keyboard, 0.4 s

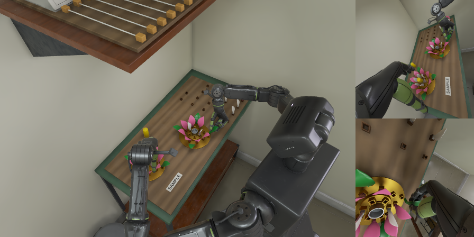R 149 1111 815, -45 63 -63, 73 67 16, 3, tips 15 36 124, 24 54 125, 7 54 125, -10 43 56, -22 41 51. L -133 882 513, 0 100 0, 2 0 -100, 96, tips 15 12 123, 21 -106 124, 4 -106 125, -13 -107 122, -28 -104 102. Base. Camera 1192, -3 78 63, 100 4 0

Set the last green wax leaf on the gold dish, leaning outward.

R> a6 f3 s8 e15 x3
